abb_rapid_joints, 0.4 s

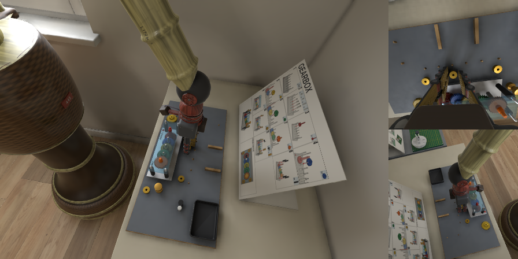R joints 8 43 36 71 0 30 2, 649 -91 31, -1 0 -100, -17 -98 0, 28. Torso joints 351. Base. Camera 661 -419 606, 0 57 -82, 99 8 6
MoveAbsJ [8.4,42.7,36.0,71.4,-0.1,30.0,1.6], vmax, fine, tool0;
g_MoveTo 27.9;
Set_torso [351.3];
Set_base [0.0,0.0,0.0];

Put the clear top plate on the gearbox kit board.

MoveAbsJ [8.5,42.0,36.0,71.8,0.0,30.3,1.4], vmax, fine, tool0;
Set_base [0.2,0.0,0.0];
